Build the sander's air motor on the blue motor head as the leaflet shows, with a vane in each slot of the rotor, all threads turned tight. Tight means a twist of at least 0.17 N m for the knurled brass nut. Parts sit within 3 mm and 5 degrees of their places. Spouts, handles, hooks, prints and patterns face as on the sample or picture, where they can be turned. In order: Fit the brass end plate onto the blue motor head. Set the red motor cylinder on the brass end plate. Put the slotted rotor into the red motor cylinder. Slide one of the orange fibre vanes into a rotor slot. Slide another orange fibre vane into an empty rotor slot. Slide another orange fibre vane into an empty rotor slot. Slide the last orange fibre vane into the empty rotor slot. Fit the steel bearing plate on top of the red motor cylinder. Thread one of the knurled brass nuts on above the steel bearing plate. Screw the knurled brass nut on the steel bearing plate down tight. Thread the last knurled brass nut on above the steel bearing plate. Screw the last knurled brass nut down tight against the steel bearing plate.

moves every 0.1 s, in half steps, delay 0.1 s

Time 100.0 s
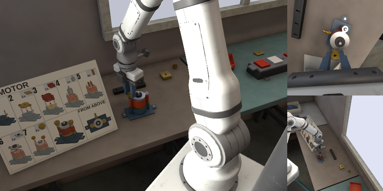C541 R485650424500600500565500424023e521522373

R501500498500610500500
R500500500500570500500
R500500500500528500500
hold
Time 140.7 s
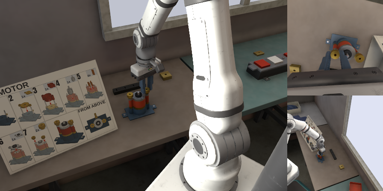C541 R501650430500600500420500440024e527521374

hold
R500500500500500500510
R500500500500494500507
R500500500500482500500
R500500500500446500500
R500500500500408500500
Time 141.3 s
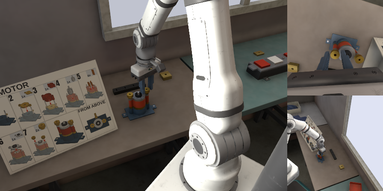C541 R501650430500600500426500433031e527521374

R500500500500388500500
R500500500500384500500
R500500500500382500500
R500500500500382500500
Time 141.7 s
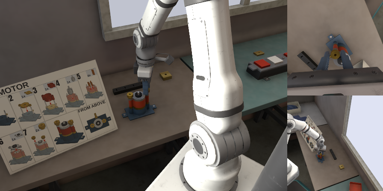C541 R501650430500600500494500400031e527521375

R500500500500382500500
R500498500500382500500
R500498500500384500500
R500500500500384500500
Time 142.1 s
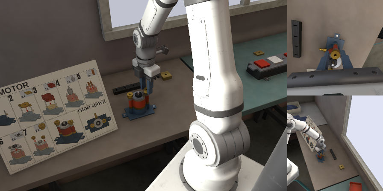C541 R501650430499600500570500429031e527521375

R501500498500382500500
R500500500500382500500
R500500500500382500500
R500500500501384498500
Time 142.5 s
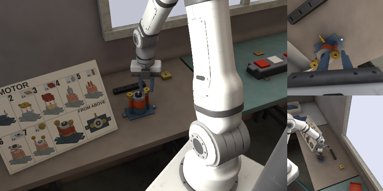C541 R501650430499600500600501504031e527521375

R500500500501384498500
R500498500500382500500
R500500500500382500500
R502500501500382500500
